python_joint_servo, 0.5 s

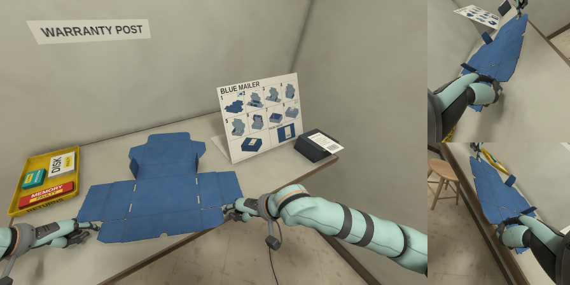R joints 31 60 -37 131 66 -72 45, 407 -153 5, 1 5 -100, 76 65 4, 0, tips 28 65 79, 22 89 103, 4 33 54. L joints 25 89 -38 122 89 -36 6, 416 292 6, 0 -5 -100, -73 68 -4, 0, tips 27 -66 79, 21 -89 103, 4 -34 54. Torso joints 207. Base. Head -10 30. Camera 171 -16 519, 75 -15 -64, -18 -98 3
right.servo_j([0.533, 1.041, -0.642, 2.294, 1.146, -1.253, 0.793])
right.gripper.move(0.000)
right.move_thumb(0.028, 0.065, 0.079)
right.move_index(0.022, 0.089, 0.103)
right.move_middle(0.004, 0.033, 0.054)
left.servo_j([0.441, 1.547, -0.669, 2.126, 1.561, -0.636, 0.113])
left.gripper.move(0.000)
left.move_thumb(0.027, -0.066, 0.079)
left.move_index(0.021, -0.089, 0.103)
left.move_middle(0.004, -0.034, 0.054)
torso.move(0.207)
base.move(0.000, 0.000, 0.000)
head.move(-0.179, 0.524)

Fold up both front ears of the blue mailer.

right.servo_j([0.603, 1.057, -0.638, 2.335, 1.217, -1.326, 0.867])
right.move_index(0.026, 0.095, 0.101)
left.servo_j([0.480, 1.589, -0.649, 2.176, 1.596, -0.675, 0.172])
left.move_index(0.025, -0.095, 0.100)
